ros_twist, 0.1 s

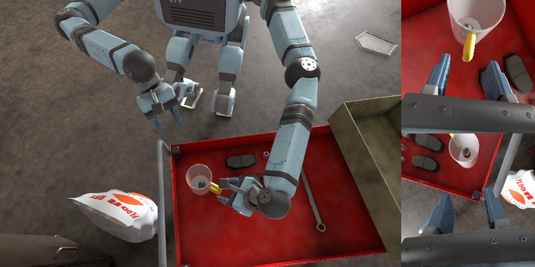R 701 121 978, 34 41 -85, 76 -64 0, 45. L 805 329 829, -14 -65 -74, -98 21 0, 52. Camera 963 326 1511, -43 -18 -89, -30 95 -5

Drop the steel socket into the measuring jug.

right_twist: {linear: {x: 0.000, y: 0.000, z: 0.000}, angular: {x: 0.00, y: 0.00, z: 0.00}}
right_gripper: {position: 0.045}
left_twist: {linear: {x: 0.014, y: 0.063, z: 0.183}, angular: {x: 0.00, y: 0.00, z: 0.00}}
left_gripper: {position: 0.052}
